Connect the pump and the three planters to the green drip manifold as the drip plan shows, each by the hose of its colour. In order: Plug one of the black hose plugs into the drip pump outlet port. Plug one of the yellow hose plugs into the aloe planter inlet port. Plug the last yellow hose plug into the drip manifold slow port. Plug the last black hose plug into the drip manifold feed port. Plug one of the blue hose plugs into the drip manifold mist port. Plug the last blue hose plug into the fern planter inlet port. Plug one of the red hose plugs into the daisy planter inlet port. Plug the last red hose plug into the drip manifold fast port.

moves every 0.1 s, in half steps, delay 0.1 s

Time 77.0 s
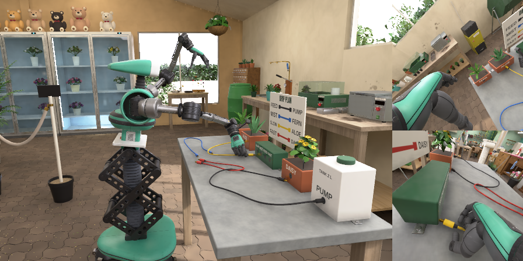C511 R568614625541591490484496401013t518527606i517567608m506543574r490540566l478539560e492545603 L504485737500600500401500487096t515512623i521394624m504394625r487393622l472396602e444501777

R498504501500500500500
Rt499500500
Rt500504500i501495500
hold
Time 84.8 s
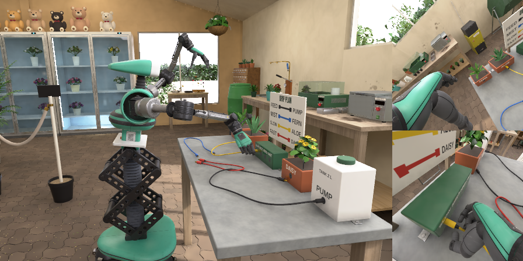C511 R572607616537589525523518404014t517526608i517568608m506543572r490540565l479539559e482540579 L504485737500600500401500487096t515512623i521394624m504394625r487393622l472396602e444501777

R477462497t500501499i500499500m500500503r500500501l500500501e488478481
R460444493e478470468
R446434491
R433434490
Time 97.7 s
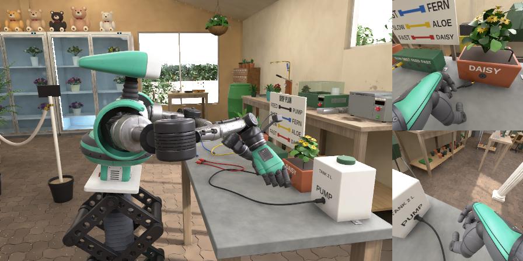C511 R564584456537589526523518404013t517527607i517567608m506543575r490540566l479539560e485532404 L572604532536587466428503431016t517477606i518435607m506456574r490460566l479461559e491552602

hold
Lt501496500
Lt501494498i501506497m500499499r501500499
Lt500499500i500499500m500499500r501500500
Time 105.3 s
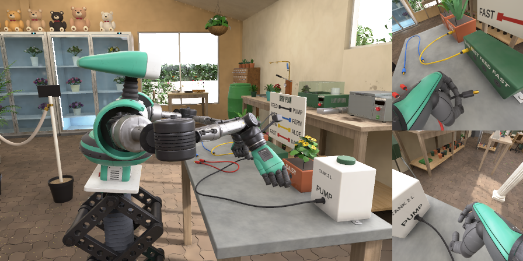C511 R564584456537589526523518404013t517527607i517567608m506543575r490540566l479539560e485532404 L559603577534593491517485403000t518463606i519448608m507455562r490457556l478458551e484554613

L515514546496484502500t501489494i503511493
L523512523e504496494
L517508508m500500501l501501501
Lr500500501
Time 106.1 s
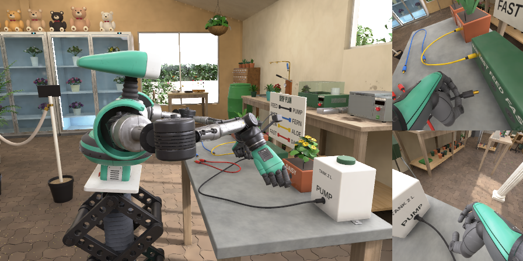C511 R564584457537589526523518404013t517527607i517567608m506543575r490540566l479539560e485532404 L564606586534594493527483405000t518463607i519448608m507455562r490456556l478458551e484554613

L530494504501494502500
L536494502499494503500
L529494503499494503500t501486492i503513491
L516496502t502484490i504515489
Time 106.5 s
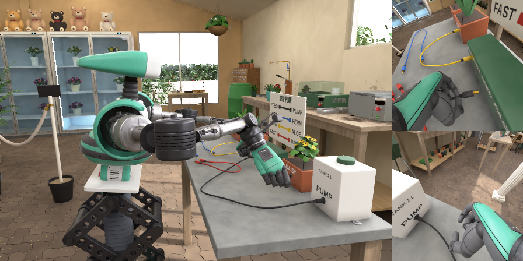C511 R564584456537589526523518404013t517527607i517567608m506543575r490540566l479539560e485532404 L570605586533594494531483407000t518463607i519448608m507455562r490456556l478458551e488553607

Lt502482488i504517487
Lt501486492i503514491m500500499r500500499
Lt501488494i503511493
hold
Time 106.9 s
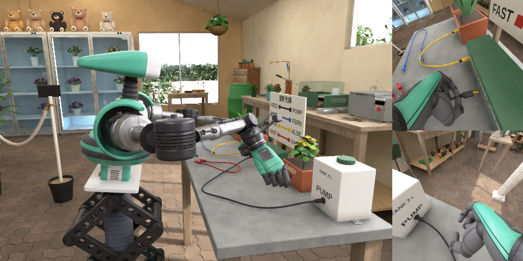C511 R564584457537589526523518404013t517527607i517567608m506543575r490540566l479539560e485532404 L570605586533594494532483407000t518463607i519448608m507455562r490457555l478458551e489553606

L500502500500498500500m500500501
hold
L504502500
L509500501
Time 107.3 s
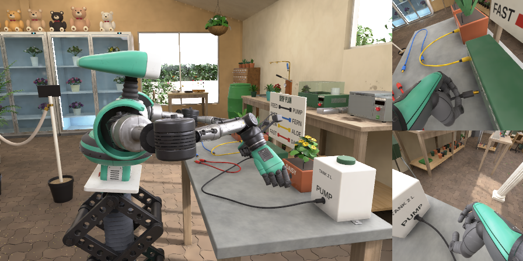C511 R564584456537589526523518404013t517527607i517567608m506543575r490540566l479539560e485532404 L571605587533594494533483407000t518463607i519448608m507455563r490457555l478458551e489553605

L512498502
L512498502
L511498500
L511498500
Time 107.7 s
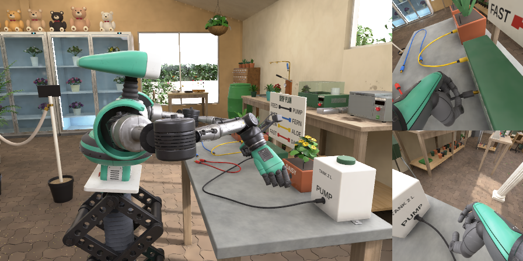C511 R564584456537589526523518404013t517527607i517567608m506543575r490540566l479539560e485532404 L573606587532594494533483407000t518463607i519448608m507455563r490457555l478458551e490553603

L513496501t501487493i503512492
L516498502t501485491i503514490
L516498502t502483489i504516488
L516500502500500500500t502481487i504518486
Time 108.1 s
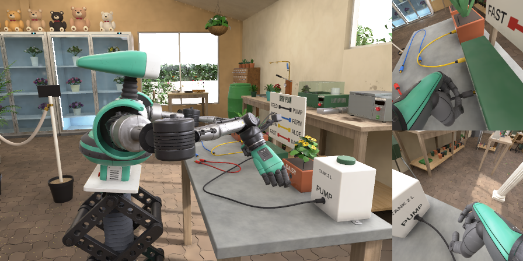C511 R564583456537589526523518404013t517527607i517567608m506543575r490540566l479539560e485532404 L574605586532594494533483407000t518463607i519447608m507455563r490457555l478458551e491552601

L519498505t503479486i505520485
L524498505t503477484i505521483
L526498504
L528500503
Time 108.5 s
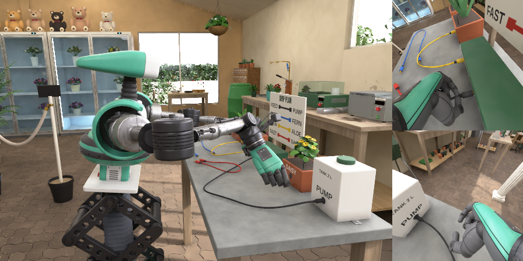C511 R563583457537589526523518404013t517527607i517567608m506543575r490540566l479539560e485532404 L576605587532595494533483407000t518462606i519447608m507455563r490457555l478458551e492552599

hold
hold
hold
L515498500
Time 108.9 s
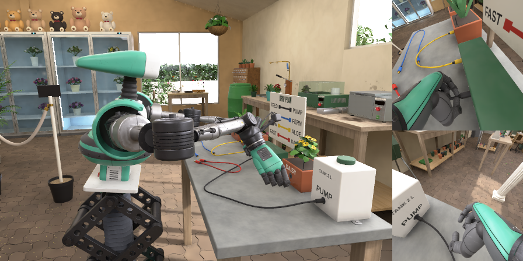C511 R563583457537589526523518404013t517527607i517567608m506543575r490540566l479539560e485532404 L577605587532594494533483407000t514461606i519446608m507455563r490457555l478458551e492552598

L513498501t507479485r500500501
L506498499t506486490i504515489m500501503r500501502l500501501
L500498500t504499498i500500497m499502507r500502506l501502505
L500500500t504509501i499488499r500501506l500501505
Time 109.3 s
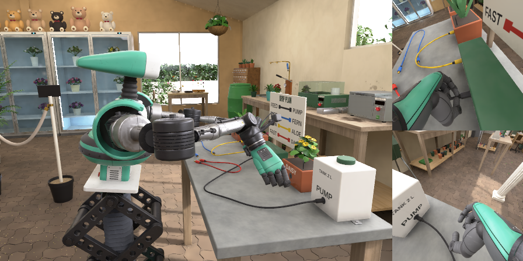C511 R564583456537589526523518404013t517527607i517567608m506543575r490540566l479539560e485532404 L577605587533594494533483407000t514462606i519446608m507456566r490458558l478460553e492552600

Lt503511502i498487500m500500504r500501504l500501504
Lt502512503i498489501m500500502r500500502
L496494500t500505499i499496500m500500505r500500502l500500502
L484476498t500501499r500500502l501500502
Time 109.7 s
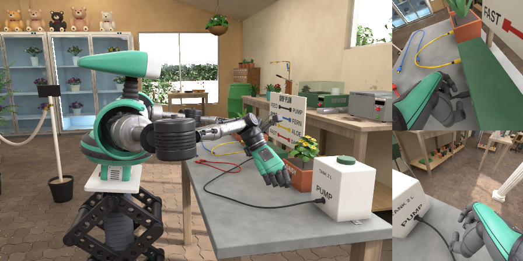C511 R564584456537589526523518404013t517527607i517567608m506543575r490540566l479539560e485532404 L577605587533594494533483407014t517474607i517432608m506457573r490459563l478460557e492552600

L470454500500504500500t500499499i500501500r500500502e486480539
L453442507503516501500l501500501e471474565
L442442518504530500500r500501501l500500501
L438454533504538500500r500501501
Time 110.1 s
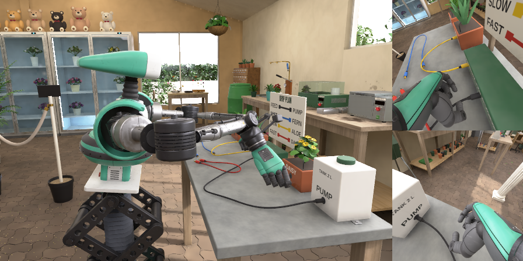C511 R564584456537589526523518404013t517527607i517567608m506543575r490540566l479539560e485532404 L568595588532594493522485404013t517473607i517433608m506457574r490459565l479461559e486548612

L437468547504540500500
L439484555504540500500
L441496560506540499500
L443502564506540499500
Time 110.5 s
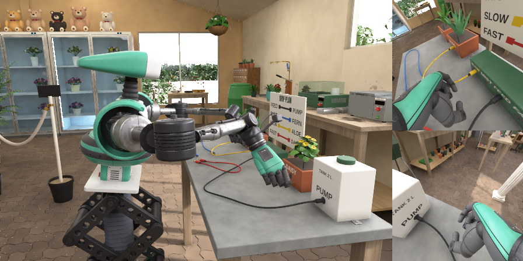C511 R564584457537589526523518404013t517527607i517567608m506543575r490540566l479539560e485532404 L554591601530594487490489401013t517473607i517433608m506457574r490460566l478461559e470546629

L443506564504540500500
L444506563504540498500e392482557
L444506563506540498500
L444506563506540498500
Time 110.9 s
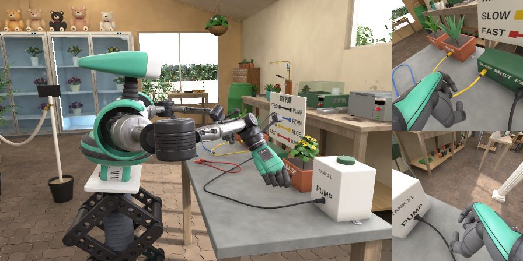C511 R564584457537589526523518404013t517527607i517567608m506543575r490540566l479539560e485532404 L544592612527595483466493406013t517473607i517433608m506457574r490460566l478461559e449543641

L444506563503540497500
L444506563503540497500
L443506566503540497500
L445510565503540497500
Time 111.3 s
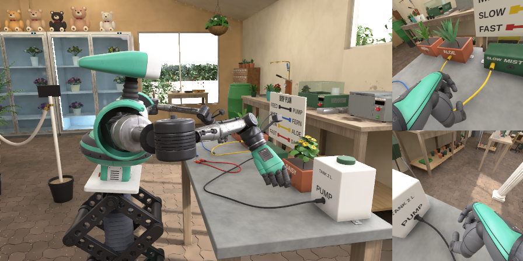C511 R564584457537589526523518404013t517527607i517567608m506543575r490540566l479539560e485532404 L533593625524595478440496420013t517473607i517433608m506457574r490460566l478461559e426540645

L445512565502540495500
L446518562502540495500
L447524560502540495500
L450532556502540495500
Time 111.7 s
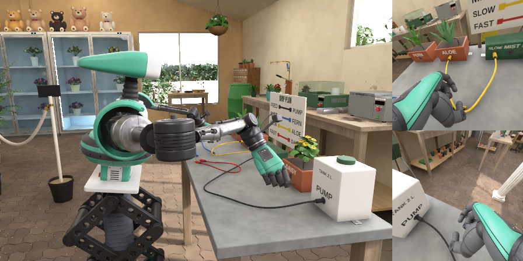C511 R564584456537589526523518404013t517527607i517567608m506543575r490540566l479539560e485532404 L522597638520594473420500440013t517473607i517433608m506457574r490460566l478461559e408536643

L454536555502538495500
L463532546502526495500
L475528533500516496500
L487516516
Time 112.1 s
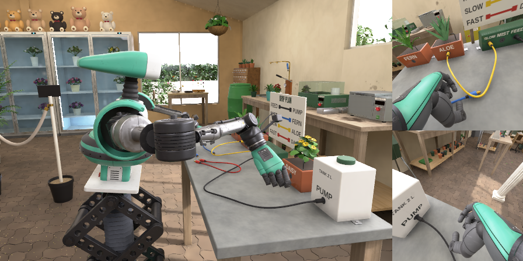C511 R564584457537589526523518404013t517527607i517567608m506543575r490540566l479539560e485532404 L514605648518594470409504458013t517473607i517433608m506457574r490460566l478461559e403535641

hold
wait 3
L499500498
hold
L499500498
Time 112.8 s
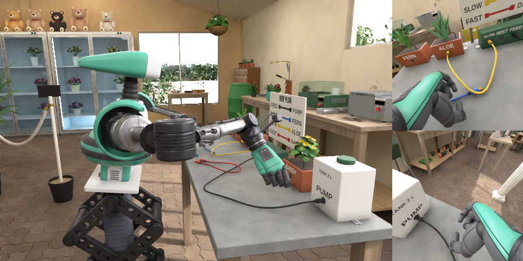C511 R564584457537589526523518404013t517527607i517567608m506543575r490540566l479539560e485532404 L514605648518594470409504458013t517473607i517433608m506457574r490460566l478461559e403535641

hold
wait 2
L510514498
L521530498
L521538498
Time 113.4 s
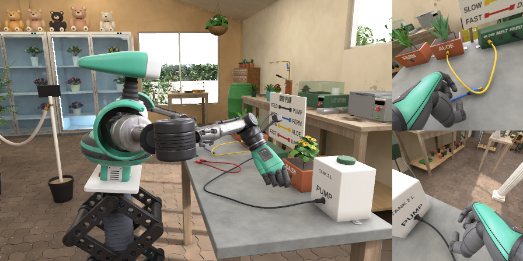C511 R564584456537589526523518404013t517527607i517567608m506543575r490540566l479539560e485532404 L516608647518594470409504458013t517473607i517433608m506457574r490460566l478461559e406536642

L513536499
L504528498
L500520500
L500510500
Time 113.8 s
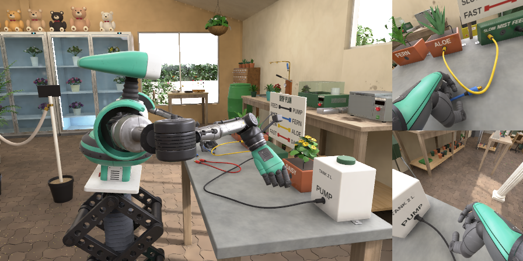C511 R564584457537589526523518404013t517527607i517567608m506543575r490540566l479539560e485532404 L517614647518594470409504458013t518473606i517433608m506457574r490460566l478461559e409537643

hold
hold
Lt500497500i501503500
Lt500495500i501505500
Li501505500
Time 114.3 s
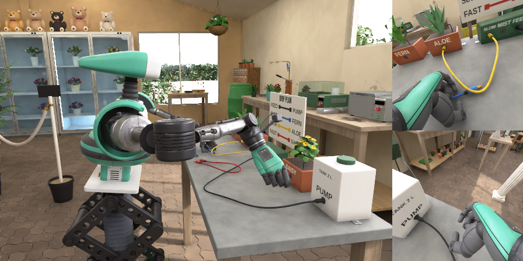C511 R564584456537589526523518404013t517527607i517567608m506543575r490540566l479539560e485532404 L517614647518594470409504458010t518471606i518436608m506457574r490460566l478461559e409537643

Li500505500
Li500505500
Lt499498501i500505500
Lt499497501i500505500
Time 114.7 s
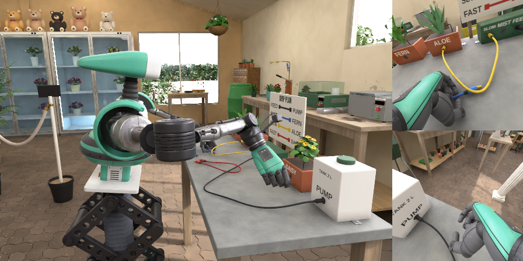C511 R564584456537589526523518404013t517527607i517567608m506543575r490540566l479539560e485532404 L517614647518594470409504458003t518468606i518442608m506457574r490460566l478461559e409537643

Lt500496500i501505500
Li501505500
Lt500497500i501505499
Lt499496500i500505499
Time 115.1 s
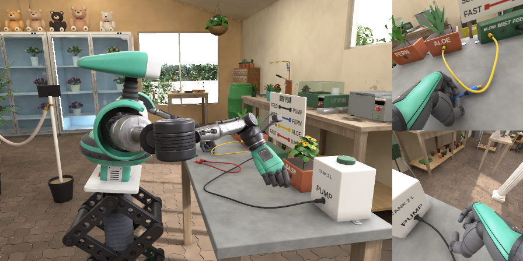C511 R564584456537589526523518404013t517527607i517567608m506543575r490540566l479539560e485532404 L517614647518594470409504458000t518465606i519447609m506457574r490460566l478461559e409537643

Li500505498
Lt500496498i501505497
Lt501487492i503513491m500500497r500500498l501500498
Lt503479487i505519485r500500497
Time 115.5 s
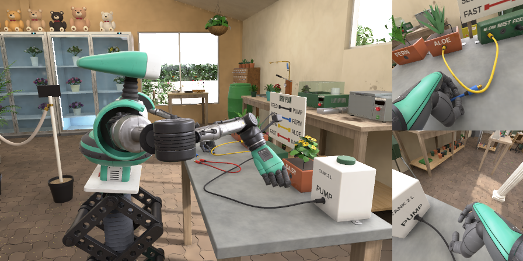C511 R564584456537589526523518404013t517527607i517567608m506543575r490540566l479539560e485532404 L517614647518594470409504458000t518464606i519448608m506457573r490460565l479461559e409537643

Lt503477485i505521483m500500497r500500497l501500497
Lm500500497r500500497
Lm500500497r500500497l500500498
Lm500500497r500500497l500500498
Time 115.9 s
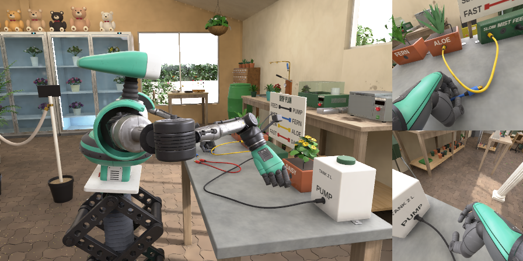C511 R564584456537589526523518404013t517527607i517567608m506543575r490540566l479539560e485532404 L517614647518594470409504458000t518464606i519448608m506457569r490460561l479460555e409537643

Lm500500497r500500497l500499498
Lm500500497r500499497l500499498
Lm500500497l500499498
L500502500m500500497r500499498l500499498
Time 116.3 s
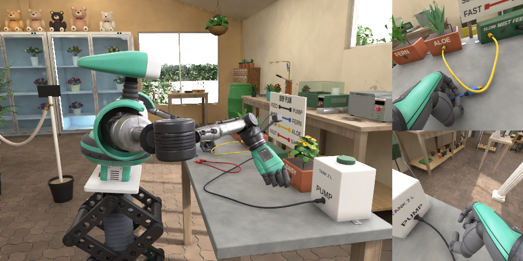C511 R564584456537589526523518404013t517527607i517567608m506543575r490540566l479539560e485532404 L517614647518594470409504458000t518463606i519448608m507457565r490459558l478459553e409537643

L497502503m500499498r500499498
L490500522l500499499
L480498545m500499499r499499499
L474494570500496500500m500499499r499499499
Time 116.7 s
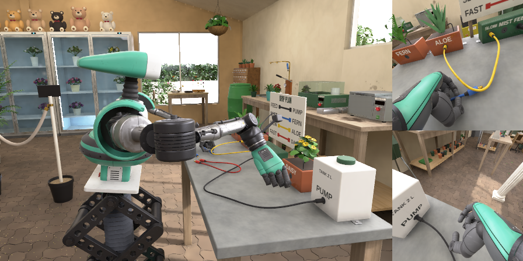C511 R564584456537589526523518404013t517527607i517567608m506543575r490540566l479539560e485532404 L515614653517594470409504458000t518463606i519448608m507455563r490458556l478458551e408537643

L474490587500490500500
L481488597500480500500t502481489i504518487r500499499l500500499
L489490601500472500500t501486492i503514490m500499499
L495492600500468500500t500489494i502511493r500499499
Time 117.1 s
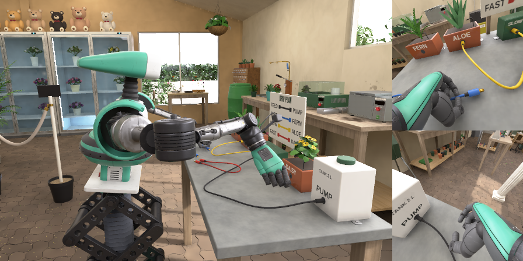C511 R564584456537589526523518404013t517527607i517567608m506543575r490540566l479539560e485532404 L512612673522594473417503445000t518464606i519448608m507454562r490457555l478458550e408537643

L498494597502468499500t501488493i503512492
L498500588502470499500t501485492i503514490m500501500
L497508575503474501500t502483490i504516488m500501501r500500501
L500510556501484502500t502481489i504518487
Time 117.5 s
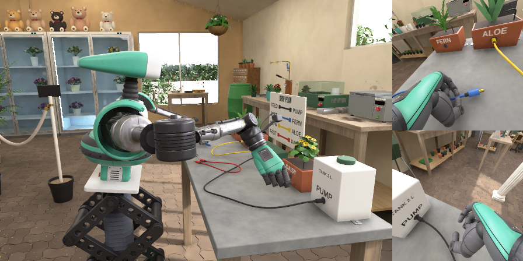C511 R564584457537589526523518404013t517527607i517567608m506543575r490540566l479539560e485532404 L512612689526594477428503431000t518464606i519448608m507455562r490457555l478458550e413538644

L499510539500492500500t502481488i504518486l500500501
L501506522t501487492i503511491m500500502r500501502l501501502
L501502506502498499500t500499498i500497497m500501508r500501504l502503504
L500500500t499508501i498487500m500503508r500503507l501501505
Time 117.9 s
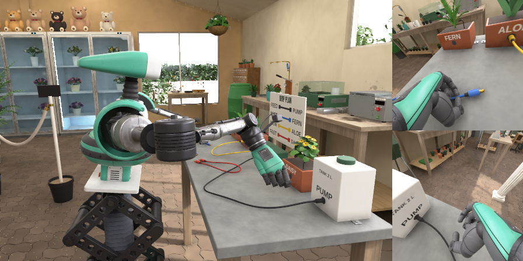C511 R564584457537589526523518404013t517527607i517567608m506543575r490540566l479539560e485532404 L512614694527594478431503428000t518463605i519445607m507456568r490458559l479460553e416540644

Lt499511502i498486500m500501508r500502507l500501504
Lt499510503i498489501m500500505r500501505
Lt500504500i500496500l500500502
Lt500502500r500500502
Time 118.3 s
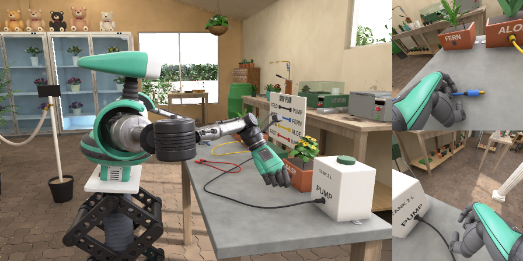C511 R564584456537589526523518404013t517527607i517567608m506543575r490540566l479539560e485532404 L512614694527594479431503428013t517473607i517432608m507457574r490460565l478460557e416539644

Li500501500l500500502
hold
L500496500l501500501
L500476500l501500501
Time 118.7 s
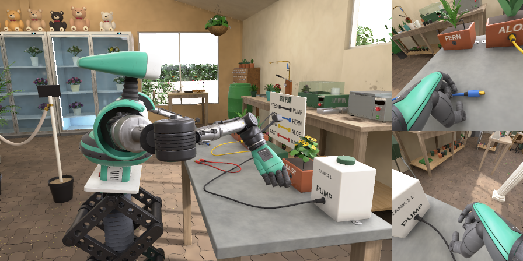C511 R564584457537589526523518404013t517527607i517567608m506543575r490540566l479539560e485532404 L512614694527594479431503428014t517474606i517433608m507457574r490460566l478460559e416539644

L500452500t500499500
L498444501l500501501
L500452500
L500472500
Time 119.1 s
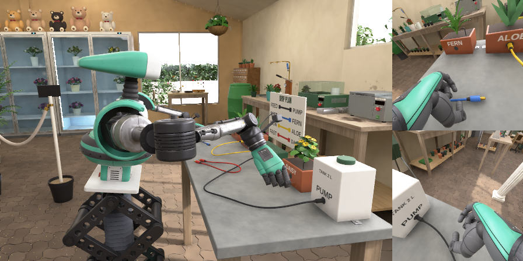C511 R564584456537589526523518404013t517527607i517567608m506543575r490540566l479539560e485532404 L512603695527594479431504428013t517473606i517433608m507457574r490460566l478461560e413538644

hold
L500498500
hold
hold
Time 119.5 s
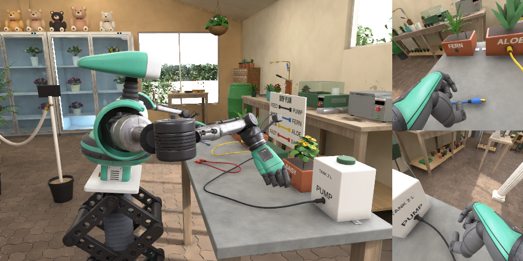C511 R564584457537589526523518404013t517527607i517567608m506543575r490540566l479539560e485532404 L512603695527594479431503428013t517473606i517433608m507457574r490460566l478461560e412537644

hold
hold
hold
hold
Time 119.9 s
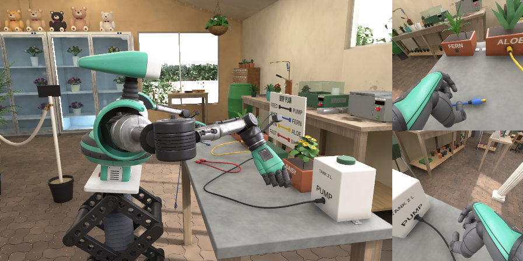C511 R564584457537589526523518404013t517527607i517567608m506543575r490540566l479539560e485532404 L512603695527594479431503428013t517473606i517433608m507457574r490460566l478461560e412537644

hold
hold
hold
hold
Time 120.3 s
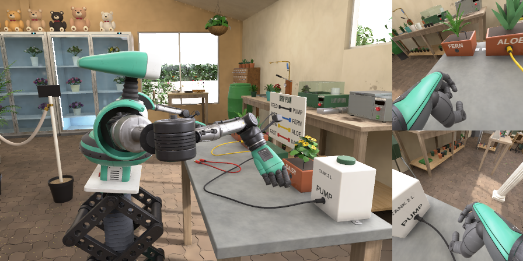C511 R564584457537589526523518404013t517527607i517567608m506543575r490540566l479539560e485532404 L512603695527594479431503428013t517473606i517433608m507457574r490460566l478461560e412537644

hold
hold
hold
hold
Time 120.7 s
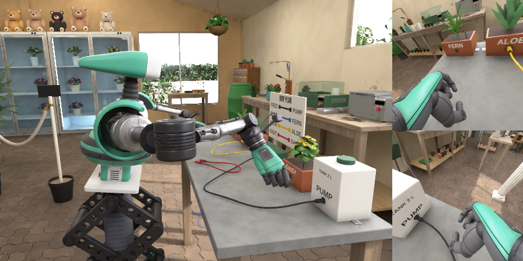C511 R564584457537589526523518404013t517527607i517567608m506543575r490540566l479539560e485532404 L512603695527594479431503428013t517473606i517433608m507457574r490460566l478461560e412537644

hold
hold
hold
L492474508501496513500
